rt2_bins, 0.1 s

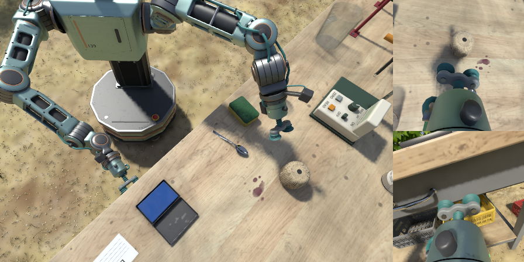R 727 152 49, 77 62 -13, 63 -78 1, 40. L 632 606 276, 56 36 -75, 54 -84 0, 40. Camera 910 326 848, -44 6 -89, 3 100 6

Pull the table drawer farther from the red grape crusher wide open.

0 134 134 129 129 126 128 255 128 128 128 128 128 128 0
